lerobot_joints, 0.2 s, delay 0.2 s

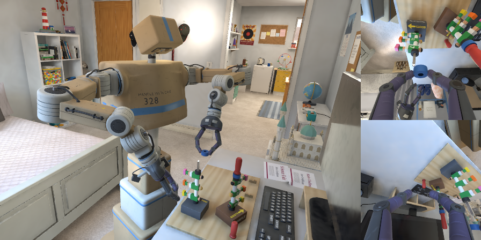R joints 89 55 -99 103 -47 1 -6, 470 -237 980, 33 45 -83, -81 59 0, 36, tips 0 -26 146, 0 26 147. L joints 98 17 -95 106 -57 -6 23, 399 -6 1035, 21 -47 -86, 92 40 0, 25, tips 0 21 146, 0 -21 146. Torso joints 565. Base. Camera 938 -695 1464, -67 66 -33, 69 72 5
{"right_j1.pos": 89.3, "right_j2.pos": 54.5, "right_j3.pos": -98.8, "right_j4.pos": 103.0, "right_j5.pos": -46.5, "right_j6.pos": 0.5, "right_j7.pos": -6.1, "right_grip.pos": 28, "right_thumb_x.pos": 0.0, "right_thumb_y.pos": -26.4, "right_thumb_z.pos": 145.8, "right_index_x.pos": 0.0, "right_index_y.pos": 25.9, "right_index_z.pos": 146.7, "left_j1.pos": 98.1, "left_j2.pos": 16.8, "left_j3.pos": -95.1, "left_j4.pos": 106.2, "left_j5.pos": -56.7, "left_j6.pos": -6.3, "left_j7.pos": 22.6, "left_grip.pos": 19, "left_thumb_x.pos": 0.0, "left_thumb_y.pos": 20.6, "left_thumb_z.pos": 145.6, "left_index_x.pos": 0.0, "left_index_y.pos": -20.6, "left_index_z.pos": 146.2, "t1.pos": 565.1, "forward.pos": 0.0, "left.pos": 0.0, "turn_left.pos": 0.0}

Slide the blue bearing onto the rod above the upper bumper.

{"right_j1.pos": 90.8, "right_j2.pos": 54.7, "right_j3.pos": -98.3, "right_j4.pos": 103.7, "right_j5.pos": -48.0, "right_j6.pos": 1.2, "right_j7.pos": -5.1, "right_grip.pos": 28, "right_thumb_x.pos": 0.0, "right_thumb_y.pos": -26.0, "right_thumb_z.pos": 145.9, "right_index_x.pos": 0.0, "right_index_y.pos": 26.6, "right_index_z.pos": 146.7, "left_j1.pos": 100.2, "left_j2.pos": 12.3, "left_j3.pos": -96.7, "left_j4.pos": 105.6, "left_j5.pos": -55.2, "left_j6.pos": -7.0, "left_j7.pos": 26.7, "left_grip.pos": 8, "left_thumb_x.pos": 0.0, "left_thumb_y.pos": 10.6, "left_thumb_z.pos": 142.2, "left_index_x.pos": 0.0, "left_index_y.pos": -5.3, "left_index_z.pos": 141.0, "t1.pos": 554.7, "forward.pos": 0.1, "left.pos": 0.2, "turn_left.pos": 0.0}
